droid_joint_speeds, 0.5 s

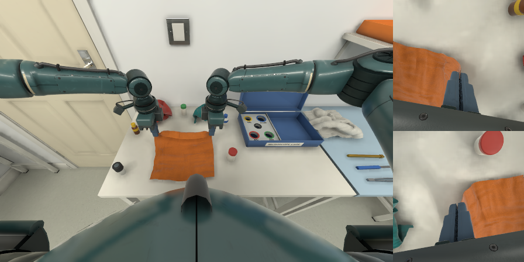R joints 98 23 -106 94 97 -75 -21, 460 -60 94, -1 2 -100, -100 -1 1, 2. L joints 103 38 -114 103 97 -73 -28, 455 162 94, 0 0 -100, 100 0 0, 2. Torso joints 343. Base. Head 0 48. Camera 108 0 489, 67 0 -74, 0 -100 0

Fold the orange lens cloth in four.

[0.02, 0.05, -0.06, 0.25, -0.06, 0.07, 0.13, 1.00, 0.00, 0.10, -0.04, 0.30, -0.12, 0.04, 0.28, 1.00, -0.001, 0.000, 0.000, 0.000, 0.00, 0.00]
